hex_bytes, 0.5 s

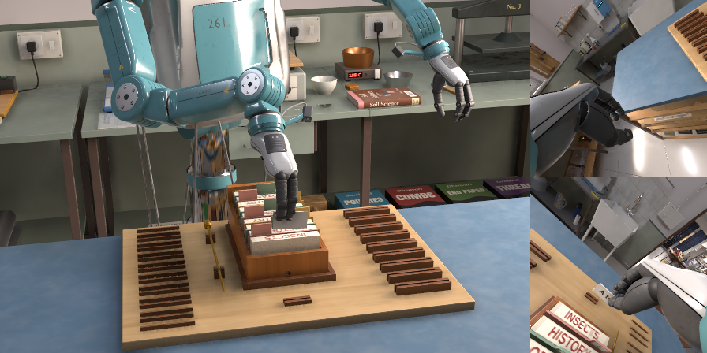R 19 522 1196, 1 100 -4, 17 -4 -98, 0, tips 16 41 124, 21 54 125, 5 53 124. L 423 509 1728, 0 100 0, -63 0 78, 29, tips 15 -25 124, 21 -69 125, 4 -69 125. Base. Camera 690, -1 36 93, 100 3 0

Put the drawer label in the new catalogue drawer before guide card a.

7FD2107717617CC7F1FFB800800800800800800800800800800800800800800800B1B800800800800800800800800800800800800
